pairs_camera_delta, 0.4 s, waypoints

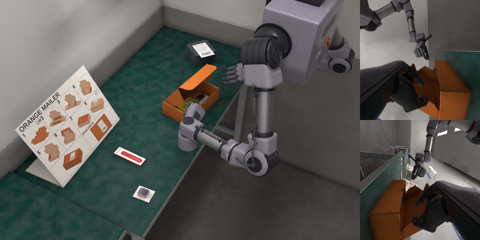R 202 -184 1886, -88 16 44, -39 29 -87, 12, tips 15 28 124, 22 65 125, 5 43 74, -11 40 66, -27 38 59. L 39 -41 1743, -39 -28 88, -72 69 -10, 11, tips 14 -27 125, 22 -65 125, 5 -43 74, -11 -40 66, -27 -38 59. Base. Camera 2112, 0 -70 -71

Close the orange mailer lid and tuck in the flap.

R: position x=+1 y=-7 z=+3 rotation rx=-1.1 ry=+1.0 rz=-1.7 grip=+4 thumb thumb_x=+0 thumb_y=-4 thumb_z=+0 index index_x=+0 index_y=+4 index_z=+0 middle middle_x=+0 middle_y=+0 middle_z=+0 ring ring_x=+0 ring_y=+0 ring_z=-1 little little_x=+0 little_y=+0 little_z=-1 | L: position x=+6 y=-4 z=-5 rotation rx=-0.7 ry=+1.4 rz=-1.4 thumb thumb_x=+0 thumb_y=+0 thumb_z=+0 index index_x=+0 index_y=+1 index_z=+0 middle middle_x=+0 middle_y=+0 middle_z=+0 ring ring_x=+0 ring_y=+0 ring_z=+0 little little_x=+0 little_y=+0 little_z=-1 | base forward=+0 left=+0 turn_left=+0.0
